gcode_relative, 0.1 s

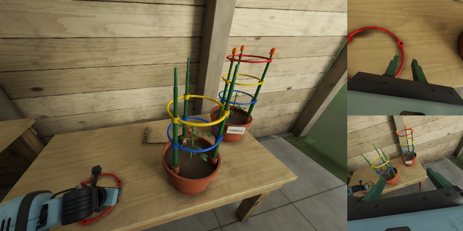R 235 -395 1315, 88 21 -43, 24 -97 2, 110. L 451 301 728, 57 5 -82, 10 -100 0, 36. Base. Head 9 33. Camera 217 13 1286, 83 13 -55, 15 -99 0

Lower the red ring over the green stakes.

T2 G91 G1 X0.8 Y0.6 Z-9.7
